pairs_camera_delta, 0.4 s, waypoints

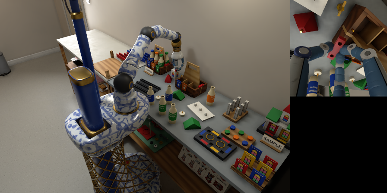R 259 -215 1613, 14 86 49, 64 30 -71, 8, tips 0 -19 147, 7 6 144, -5 6 145. Base. Camera 947, -4 -80 -60

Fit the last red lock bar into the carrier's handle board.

position x=+37 y=+30 z=+10 rotation rx=-0.4 ry=+2.7 rz=+1.1 grip=-8 thumb thumb_x=+0 thumb_y=+12 thumb_z=-5 index index_x=-7 index_y=-6 index_z=-4 middle middle_x=+8 middle_y=-8 middle_z=-6 | base forward=+0 left=+0 turn_left=+0.0
